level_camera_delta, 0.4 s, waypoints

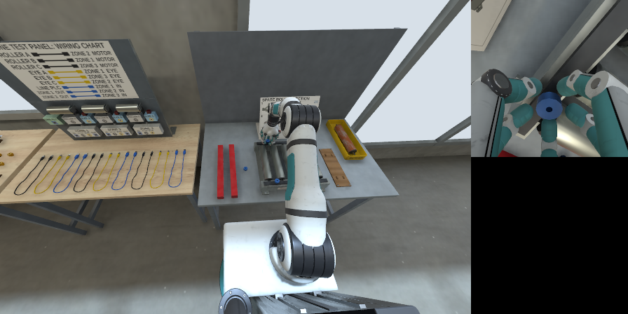R 220 785 726, 0 100 0, -24 0 -97, 36, tips 0 -26 147, 25 -8 147, 15 21 147, -16 21 147, -25 -8 146. Base. Camera 886, 0 80 60, 100 0 0

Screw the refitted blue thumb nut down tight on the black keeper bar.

R500500500500534500480t500509500i492503500m494492500r506493500l510503500 B500500500
